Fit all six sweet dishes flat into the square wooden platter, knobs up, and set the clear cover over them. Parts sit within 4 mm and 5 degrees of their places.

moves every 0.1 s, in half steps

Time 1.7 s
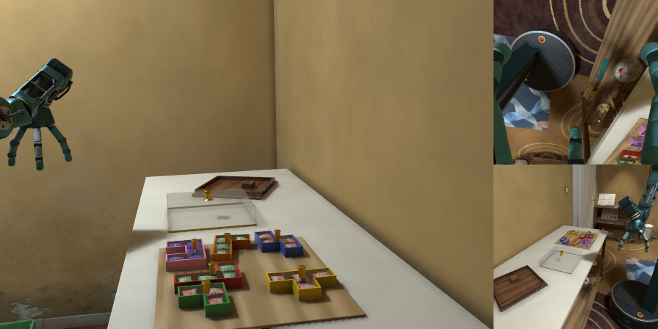C510 R358552573500600497599500487148t500416653i573542653m427542653e358517505

R498496499504502499500
R508492517511498499500t500506500i495497500m505497500
R517492536522494496500t500512500i490494500m510494500
R534490562523490494500t500511500i490494500m510494500
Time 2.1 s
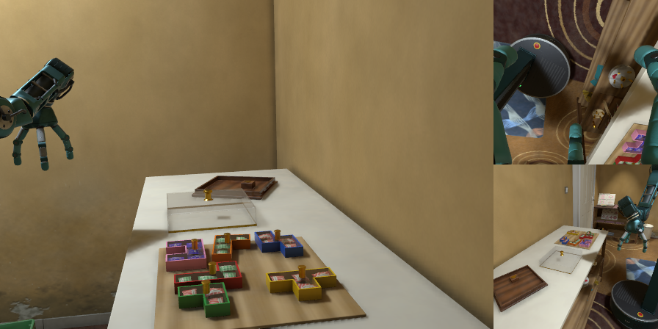C510 R360552578502600506600499490134t500425653i565538653m435538653e358517506

R551484588514484494500t500509500i491495500m509495500
R577474601514478489500t500506500i491495500m509495500
R599466597523474484500t500505500i497498500m503498500
R616460582531472480500t500505500i497498500m503498500
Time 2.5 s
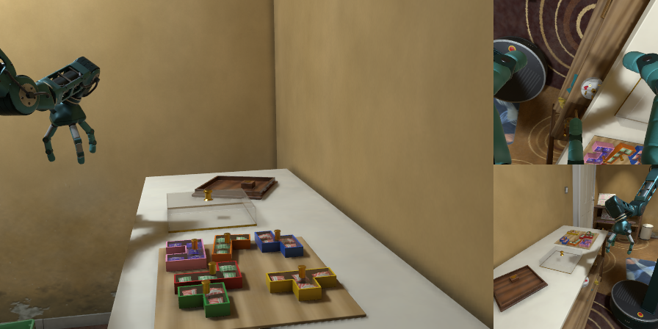C510 R377551596507599512600493506116t500433653i557533653m443533653e366505520

R630452563533472474500t500498500i496497500m504497500
R640444541532472470500t500509501i481489500m519489500
R647438526533472466500t500501500i499499500m501499500
R648436514530472463500t500507500i495497500m505497500
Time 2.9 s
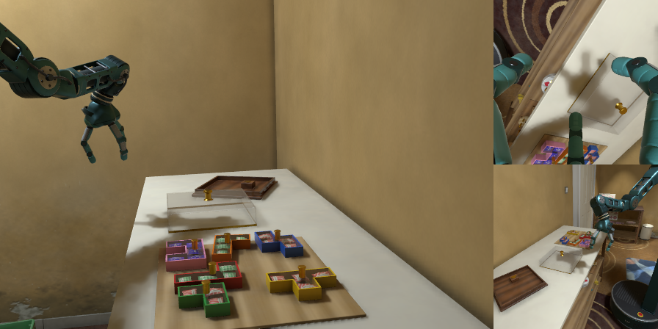C510 R404552599517596523594477525099t500438653i548528653m452528653e377496525

R646434505526474462500t500498499i509505499m491505499
R644432492520478460500t500499499
R642430479518480461500
R639430467513480462500
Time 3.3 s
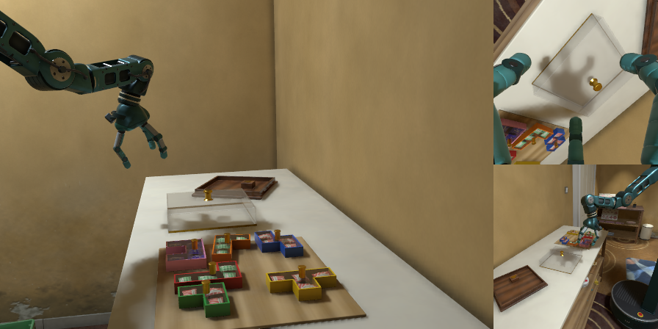C510 R430552590528593525584464541109t500437652i554531652m446531652e387492522

R636432456509480463500
R628436446504482464500
R623438436502482465500
R613444427497484468500
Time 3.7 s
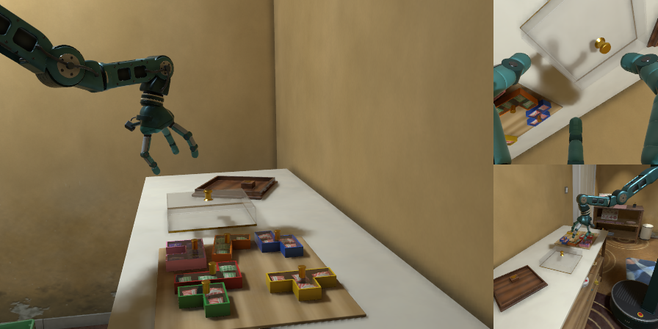C510 R452552573536591521571459556110t500437652i555532652m445532652e396490517

R608448417494484469500
R600452408491484472500
R591456402490482476500
R581464394487482480500
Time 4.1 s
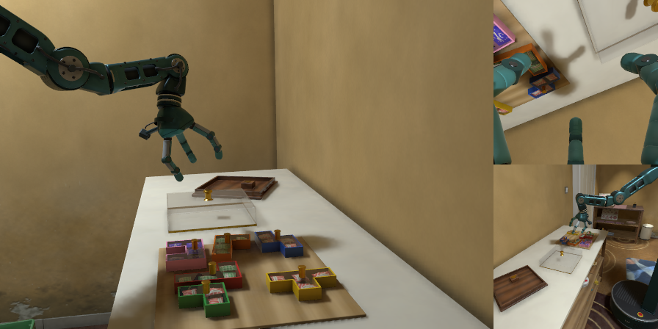C510 R469553550541590513560462571110t500437652i555532652m445532652e401492508

R571472385484482485500
R558478379480482490500
R543486373478482496500
R528494369477482502500
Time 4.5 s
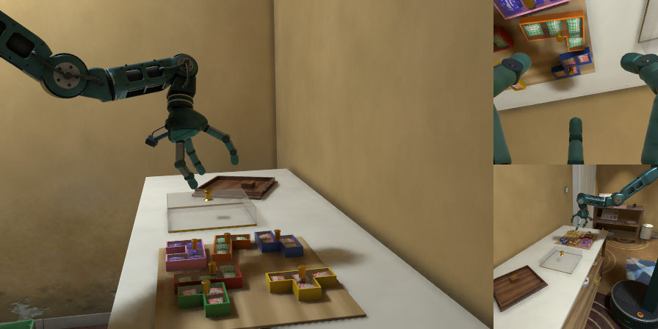C510 R478553524540592504549475583110t500437652i555532652m445532652e404496498

R514498365476480505500
R501498367477478508500
R485502366478478512500
R467506370479478515500
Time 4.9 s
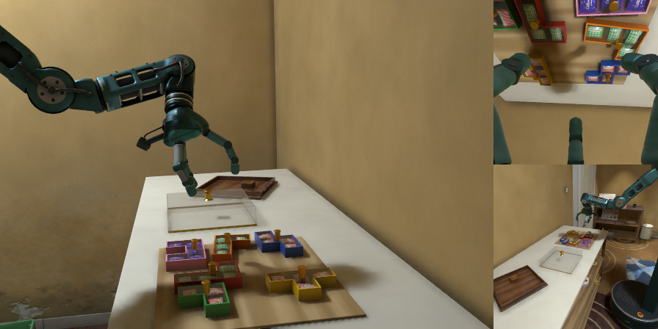C510 R477553497533594495536492593110t500437652i555532652m445532652e402503487

R451506375481476515500
R437504382482474518500
R425504386484472518500
R427504387487468517500
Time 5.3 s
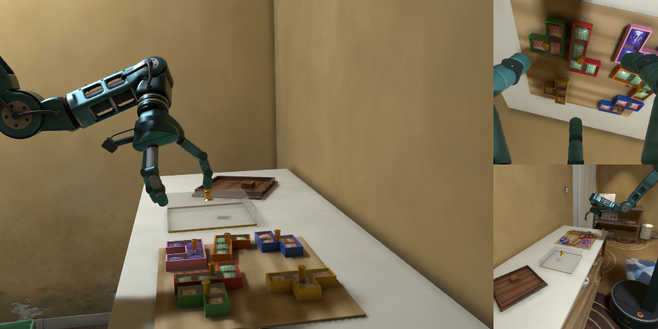C510 R463553473524597490517506598110t500437652i555532652m445532652e391514476

R434504383487462517500
R465504375485454514500
R500508371484448512500
R535508373483446508500
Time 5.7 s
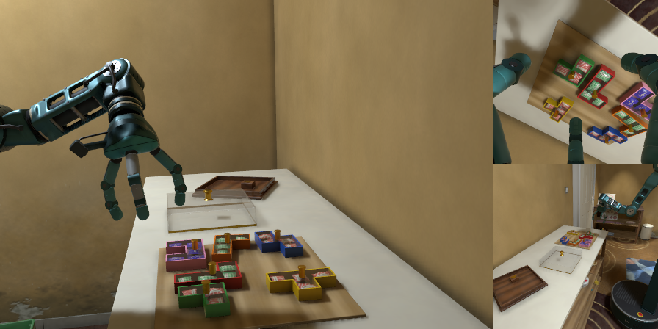C510 R458554447518597487482517597110t500437652i555532652m445532652e381521466

R558508379484446504500
R573508386485448502500
R579508392487452502500
R582508397487454502500
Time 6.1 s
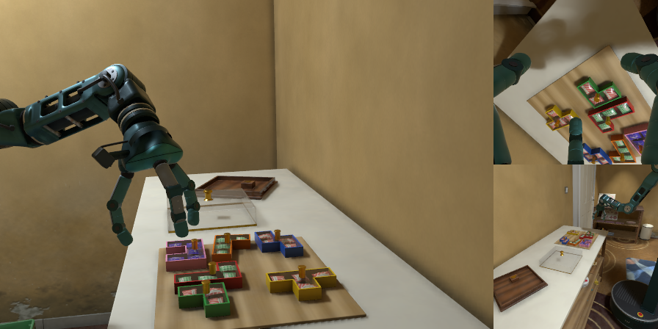C510 R472555423521597484449524582110t500437652i555532652m445532652e386518457

R581508401487456502500
R572508411487460500500
R562506422490466499500
R546504443490472499500
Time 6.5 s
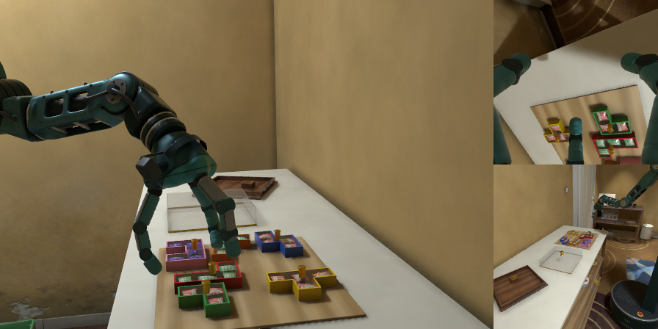C510 R487557404523596482429529564110t500437652i555532652m445532652e396509446

R534504462492480498500
R517502484496488499500
hold
R489490516499498498500
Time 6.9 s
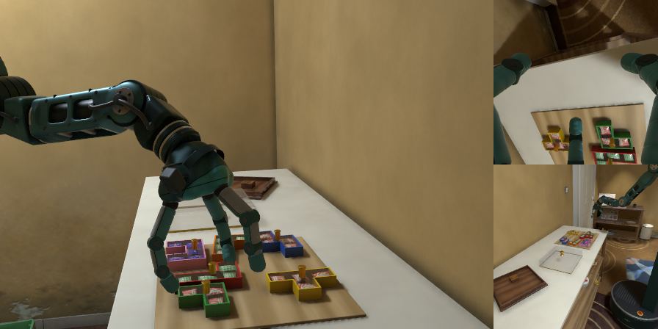C510 R492559398524596483424530558110t500437652i555532652m445532652e398507444

hold
hold
hold
hold
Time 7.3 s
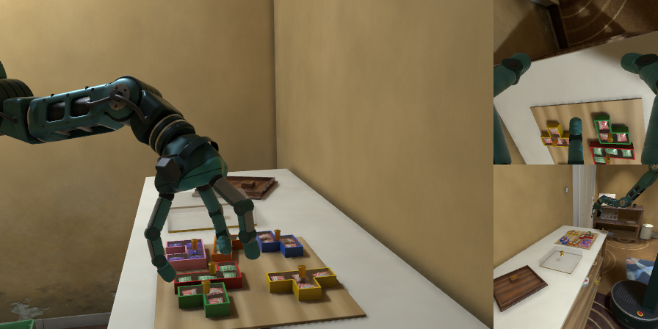C510 R490557402525595481424532557110t500437652i555532652m445532652e397508446

hold
hold
hold
R496500493
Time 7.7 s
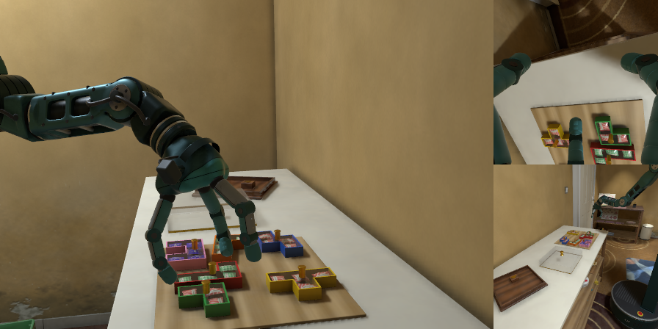C510 R491557400525595481424531557110t500437652i555532652m445532652e398507444

hold
hold
hold
hold
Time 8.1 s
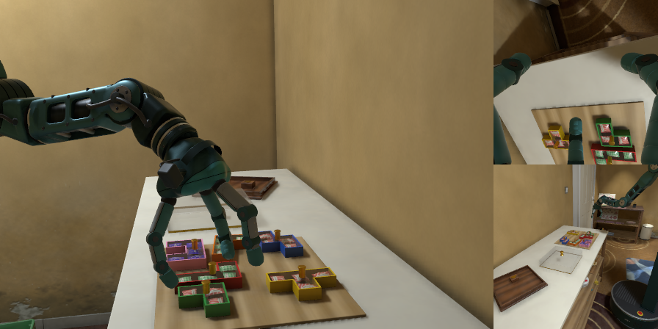C510 R491558399525595482424531557110t500437652i555532652m445532652e397508445

hold
B499500505
R489496501 B498500512
B496500521
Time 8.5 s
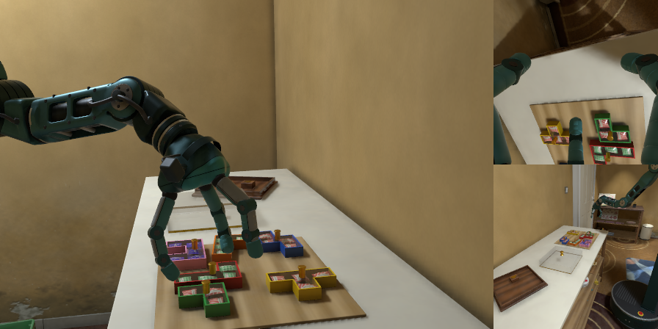C510 R491557404526595482423531556110t500437652i555532652m445532652e396509447

R493498496 B495500528
B494500536
R493496502 B493500544
R493498504 B491500552
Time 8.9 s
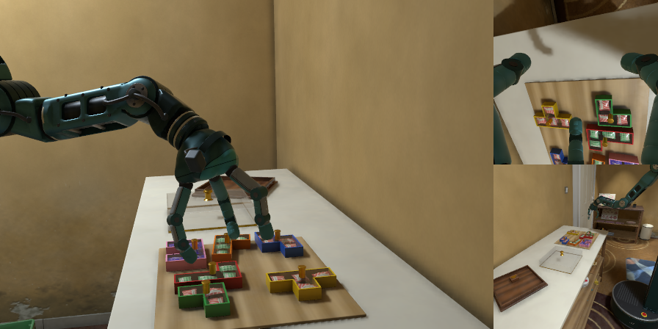C510 R495557422527595485417531547110t500437652i555532652m445532652e396509454

B490500558
B489500564
R494498498 B488499569
B487499574
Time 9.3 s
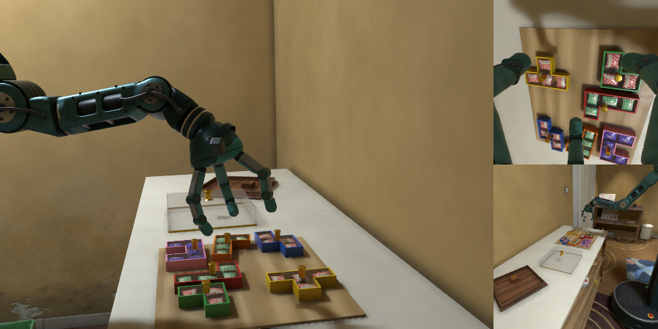C510 R496557455530595491410531531110t500437652i555532652m445532652e393509467

B486499578
B486499582
B485499585
R492498498 B485499587
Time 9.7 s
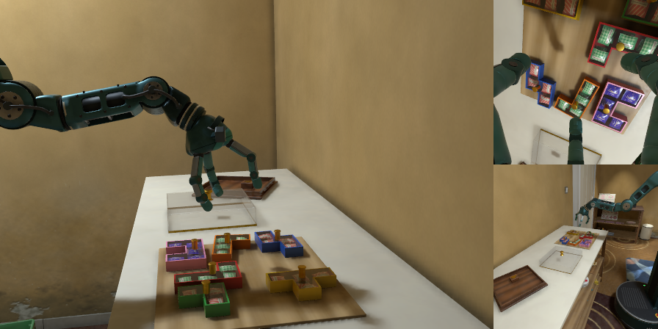C510 R488557495531595498405531509110t500437652i555532652m445532652e385509482

B484499588
B485499589
B485500589
B485500588
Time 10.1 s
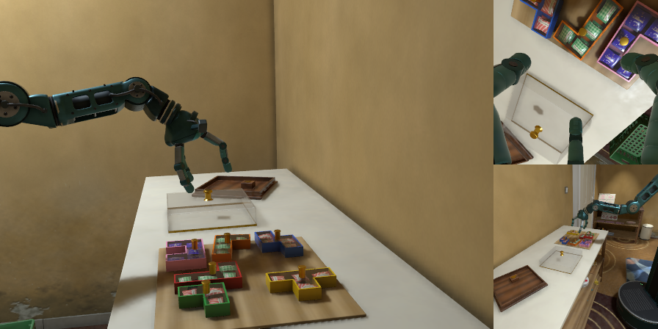C510 R470557534531595505406531485110t500437652i555532652m445532652e374509496

B485500586
B485500584
B486500581
B487500577
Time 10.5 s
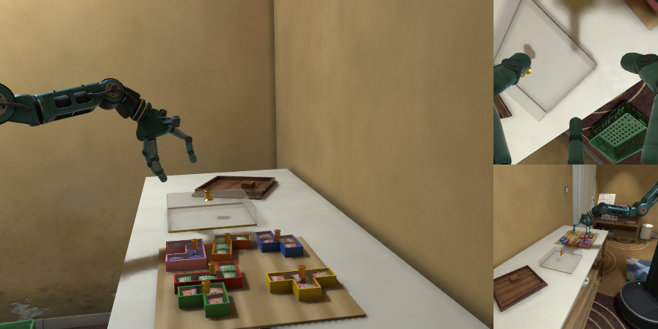C510 R445557565529595512412531464110t500437652i555532652m445532652e360509506

B488500572
B489500565
B489500562
R498498493 B490500556
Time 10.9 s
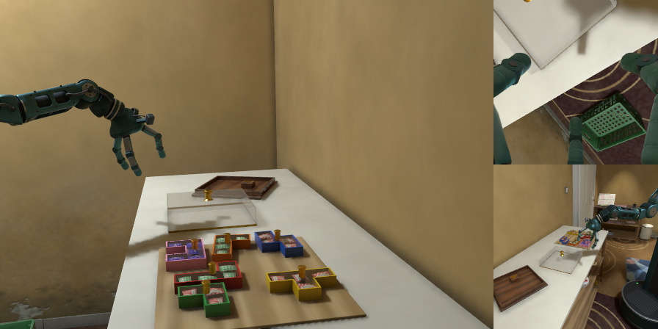C510 R422557585526595517420531449110t500437652i555532652m445532652e348509512

B491500547
R498498491 B493500537
R502500492 B495500528
B497500520
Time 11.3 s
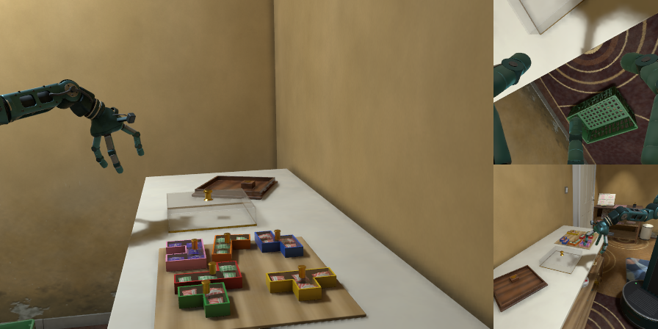C510 R407557594524595520426531441110t500437652i555532652m445532652e340509514

B497500511
R502500494 B499500503
B506500498
B517500494
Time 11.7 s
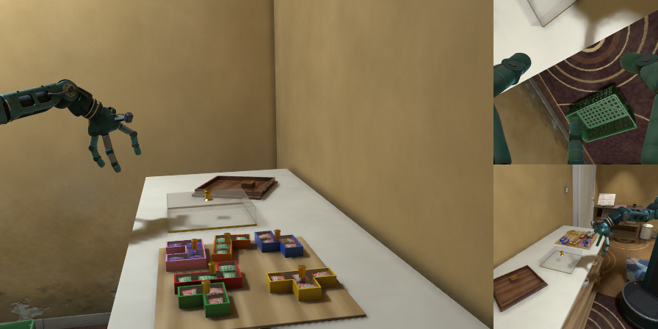C510 R405556597524595520427531440110t500437652i555532652m445532652e339509516

B530500489
B542499483
B551499480
B559499480
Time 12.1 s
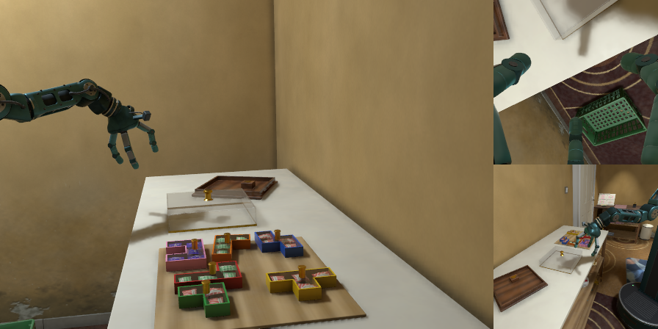C510 R417557610525595519424531442110t500437652i555532652m445532652e346509529

B564499482
R500498492500502500500 B569498479
B570498479
B570498481
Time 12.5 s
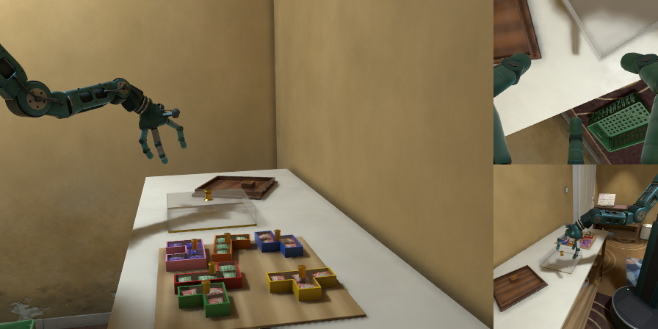C510 R437557629526595518421531447110t500437652i555532652m445532652e361509552

B568498482
B564498483
R496496493 B557498485
B549499488
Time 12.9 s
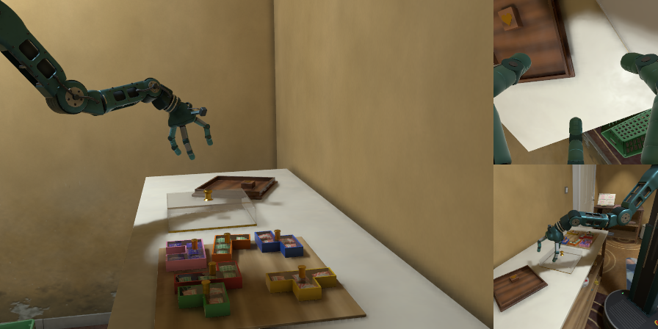C510 R455557646526595516418531451110t500437652i555532652m445532652e376509573

B540499492
B530499494
B519499496
hold
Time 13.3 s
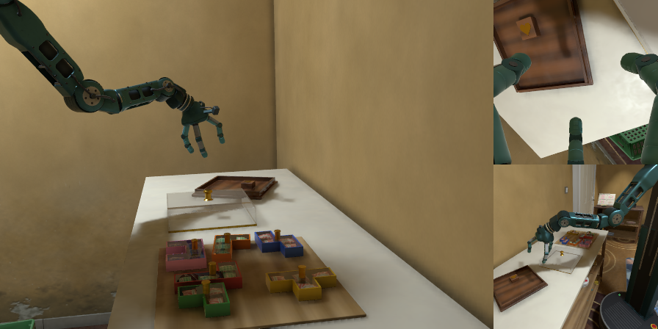C510 R463558654527595516417531453110t500437652i555532652m445532652e384509584

hold
B500499500
B502499499
B504499499
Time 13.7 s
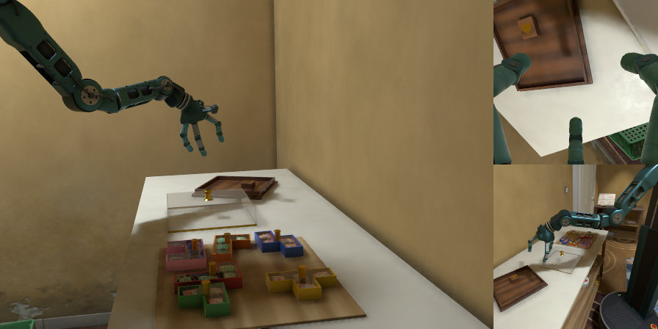C510 R462556653527595516418531453110t500437652i555532652m445532652e384509584

B505499499
B505499499
B506499499
B507499498
